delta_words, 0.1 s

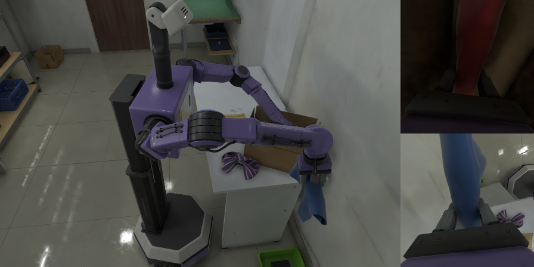R 379 743 553, 21 98 -2, -97 21 10, 50. L 412 1058 1021, 8 98 21, -36 22 -91, 50. Base. Camera 1102, -1 68 73, 100 1 0

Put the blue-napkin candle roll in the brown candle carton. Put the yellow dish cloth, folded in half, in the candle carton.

R left 1 up 1 close 10 L right 3 down 2 away 7 tipaway 1 close 10 B500500500
